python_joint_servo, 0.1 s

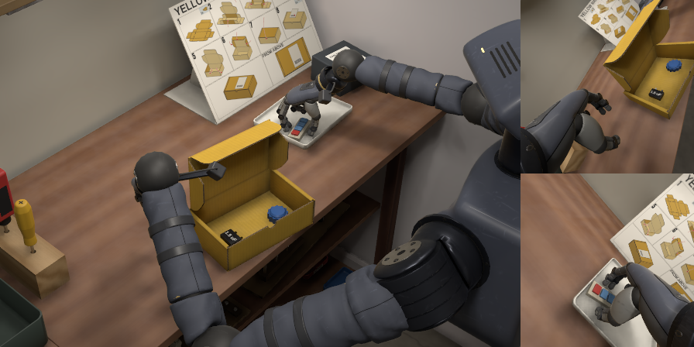R joints 55 38 -50 62 62 -53 -5, 697 -316 19, 0 0 -100, 95 30 0, 44, tips 15 18 124, 24 76 126, 6 76 125, -10 40 66, -22 39 59. L joints 47 33 -25 94 57 -87 -8, 602 209 156, 0 -1 -100, -79 62 0, 50, tips 15 -14 125, 23 -79 125, 6 -80 125, -10 -40 66, -21 -39 59. Torso joints 666. Base. Camera -269 970 1227, 49 -58 -64, -76 -65 1
right.servo_j([0.956, 0.670, -0.873, 1.076, 1.082, -0.931, -0.086])
right.gripper.move(0.044)
right.move_thumb(0.015, 0.018, 0.124)
right.move_index(0.024, 0.076, 0.126)
right.move_middle(0.006, 0.076, 0.125)
right.move_ring(-0.010, 0.040, 0.066)
right.move_little(-0.022, 0.039, 0.059)
left.servo_j([0.828, 0.578, -0.436, 1.649, 0.995, -1.519, -0.137])
left.gripper.move(0.050)
left.move_thumb(0.015, -0.014, 0.125)
left.move_index(0.023, -0.079, 0.125)
left.move_middle(0.006, -0.080, 0.125)
left.move_ring(-0.010, -0.040, 0.066)
left.move_little(-0.021, -0.039, 0.059)
torso.move(0.666)
base.move(0.000, 0.000, 0.000)

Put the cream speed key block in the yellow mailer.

right.servo_j([0.956, 0.669, -0.874, 1.074, 1.082, -0.932, -0.086])
right.gripper.move(0.026)
right.move_thumb(0.015, 0.028, 0.124)
right.move_index(0.024, 0.065, 0.126)
right.move_middle(0.006, 0.066, 0.125)
right.move_little(-0.021, 0.039, 0.059)
left.gripper.move(0.051)
left.move_thumb(0.016, -0.014, 0.125)
left.move_index(0.023, -0.080, 0.125)
